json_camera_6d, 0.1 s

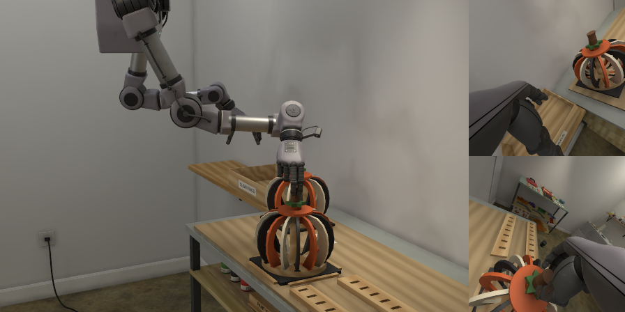R 176 94 1665, 0 98 20, -6 20 -98, 32, tips 15 24 125, 23 73 126, 5 70 126, -12 42 57, -28 40 51. L 35 -57 2310, 0 98 21, -100 1 -2, 96, tips 15 12 123, 26 -105 124, 5 -106 125, -16 -106 122, -40 -102 103. Base. Camera 697, 0 -98 -21
{"right": {"position": [0.176, 0.094, 1.665], "rotation": [0.998, 0.012, -0.064, -0.065, 0.204, -0.977], "gripper": 0.032, "thumb": [0.015, 0.024, 0.125], "index": [0.023, 0.073, 0.126], "middle": [0.005, 0.070, 0.126], "ring": [-0.012, 0.042, 0.057], "little": [-0.028, 0.040, 0.051]}, "left": {"position": [0.035, -0.057, 2.310], "rotation": [0.026, 0.213, -0.977, -1.000, 0.009, -0.025], "gripper": 0.096, "thumb": [0.015, 0.012, 0.123], "index": [0.026, -0.105, 0.124], "middle": [0.005, -0.106, 0.125], "ring": [-0.016, -0.106, 0.122], "little": [-0.040, -0.102, 0.103]}, "base": [0.000, 0.000, 0.000]}

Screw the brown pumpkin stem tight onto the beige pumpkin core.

{"right": {"position": [0.176, 0.095, 1.665], "rotation": [0.889, -0.099, 0.448, 0.458, 0.179, -0.871], "gripper": 0.035, "thumb": [0.015, 0.022, 0.125], "index": [0.023, 0.072, 0.126], "middle": [0.005, 0.072, 0.126], "ring": [-0.012, 0.039, 0.064], "little": [-0.028, 0.040, 0.055]}, "left": {"position": [0.035, -0.057, 2.310], "rotation": [0.026, 0.213, -0.977, -1.000, 0.010, -0.024], "gripper": 0.096, "thumb": [0.015, 0.012, 0.123], "index": [0.026, -0.105, 0.124], "middle": [0.005, -0.106, 0.125], "ring": [-0.016, -0.106, 0.122], "little": [-0.040, -0.102, 0.103]}, "base": [0.000, 0.000, 0.000]}
